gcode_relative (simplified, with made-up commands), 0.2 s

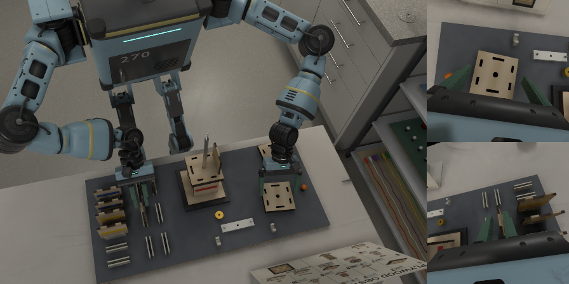R 488 -165 132, 68 -8 -73, -12 -99 0, 22. L 577 283 66, 52 -16 -84, -28 -96 1, 110. Base. Camera 984 -207 1250, -47 25 -84, 38 92 7

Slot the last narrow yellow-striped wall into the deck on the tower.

T1 G91 G1 X2.2 Y-0.8 Z-11.2
